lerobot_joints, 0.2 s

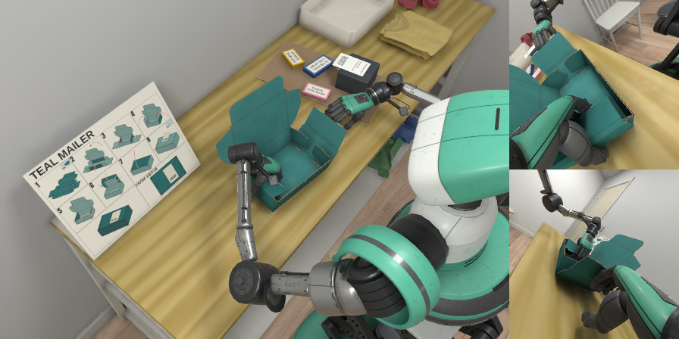R joints 24 56 -21 90 125 -62 -81, 493 -230 57, 17 51 -84, 25 80 54, 45, tips 15 16 124, 21 77 125, 4 77 125, -12 78 121, -28 80 109. L joints 52 28 -45 90 69 -88 -48, 493 83 24, -1 19 -98, 1 98 19, 61, tips 15 -8 124, 22 -85 125, 4 -83 125, -13 -80 121, -27 -87 109. Torso joints 230. Base. Camera -33 614 1149, 43 -40 -81, -67 -74 1
{"right_j1.pos": 23.8, "right_j2.pos": 56.2, "right_j3.pos": -20.6, "right_j4.pos": 90.1, "right_j5.pos": 125.1, "right_j6.pos": -62.1, "right_j7.pos": -81.0, "right_grip.pos": 47, "right_thumb_x.pos": 14.8, "right_thumb_y.pos": 16.4, "right_thumb_z.pos": 124.2, "right_index_x.pos": 21.0, "right_index_y.pos": 76.8, "right_index_z.pos": 125.3, "right_middle_x.pos": 4.1, "right_middle_y.pos": 77.0, "right_middle_z.pos": 125.1, "right_ring_x.pos": -12.4, "right_ring_y.pos": 78.1, "right_ring_z.pos": 121.5, "right_little_x.pos": -27.6, "right_little_y.pos": 79.7, "right_little_z.pos": 109.1, "left_j1.pos": 52.0, "left_j2.pos": 27.9, "left_j3.pos": -44.7, "left_j4.pos": 90.0, "left_j5.pos": 69.3, "left_j6.pos": -88.0, "left_j7.pos": -48.0, "left_grip.pos": 64, "left_thumb_x.pos": 14.8, "left_thumb_y.pos": -8.0, "left_thumb_z.pos": 124.2, "left_index_x.pos": 21.5, "left_index_y.pos": -84.9, "left_index_z.pos": 125.2, "left_middle_x.pos": 3.7, "left_middle_y.pos": -83.1, "left_middle_z.pos": 125.2, "left_ring_x.pos": -12.8, "left_ring_y.pos": -80.2, "left_ring_z.pos": 121.4, "left_little_x.pos": -27.3, "left_little_y.pos": -87.0, "left_little_z.pos": 109.0, "t1.pos": 230.4, "forward.pos": 0.0, "left.pos": 0.0, "turn_left.pos": 0.0}

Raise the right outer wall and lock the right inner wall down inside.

{"right_j1.pos": 26.2, "right_j2.pos": 53.1, "right_j3.pos": -21.3, "right_j4.pos": 90.0, "right_j5.pos": 125.1, "right_j6.pos": -63.4, "right_j7.pos": -81.9, "right_grip.pos": 48, "right_thumb_x.pos": 14.9, "right_thumb_y.pos": 16.4, "right_thumb_z.pos": 124.0, "right_index_x.pos": 21.0, "right_index_y.pos": 76.8, "right_index_z.pos": 125.1, "right_middle_x.pos": 4.1, "right_middle_y.pos": 77.2, "right_middle_z.pos": 124.8, "right_ring_x.pos": -12.4, "right_ring_y.pos": 77.9, "right_ring_z.pos": 121.4, "right_little_x.pos": -27.5, "right_little_y.pos": 79.6, "right_little_z.pos": 109.1, "left_j1.pos": 51.8, "left_j2.pos": 28.0, "left_j3.pos": -45.6, "left_j4.pos": 89.6, "left_j5.pos": 67.9, "left_j6.pos": -87.7, "left_j7.pos": -48.0, "left_grip.pos": 63, "left_thumb_x.pos": 15.4, "left_thumb_y.pos": -9.8, "left_thumb_z.pos": 124.3, "left_index_x.pos": 20.4, "left_index_y.pos": -85.5, "left_index_z.pos": 125.1, "left_middle_x.pos": 3.7, "left_middle_y.pos": -83.6, "left_middle_z.pos": 125.3, "left_ring_x.pos": -12.8, "left_ring_y.pos": -80.0, "left_ring_z.pos": 121.3, "left_little_x.pos": -26.6, "left_little_y.pos": -86.7, "left_little_z.pos": 109.3, "t1.pos": 229.9, "forward.pos": 0.0, "left.pos": 0.0, "turn_left.pos": 0.0}
